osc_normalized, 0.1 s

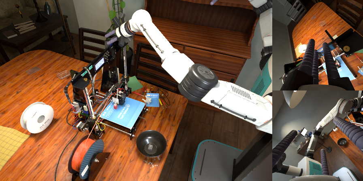R 492 -142 749, 19 98 -7, 98 -19 2, 116. L 920 89 508, 81 -5 -58, -31 -88 -36, 28. Camera 406 848 1003, 30 -65 -70, -91 -42 0

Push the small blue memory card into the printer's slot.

[0.000, 0.000, 0.000, 0.000, 0.000, 0.000, -1.00, 0.002, -0.002, -0.002, 0.000, 0.000, 0.000, 0.69]
